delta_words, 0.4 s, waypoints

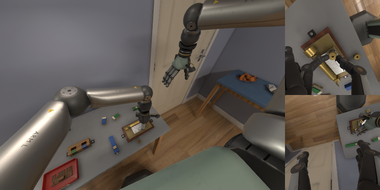R 204 345 466, 0 100 0, -94 0 -34, 126, tips 0 -75 145, 23 74 147, 0 74 147, -23 74 147. L 10 628 322, -1 100 -1, -13 -1 -99, 17, tips 0 18 145, 23 -101 131, 0 -16 146, -23 -97 134. Base. Camera 696, 0 71 70, 100 0 0

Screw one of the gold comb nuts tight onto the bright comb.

R right 0 tipaway 0 L right 1 down 1 cw 30 close 17t500495499i500510507m500509497r500502501 B500500500
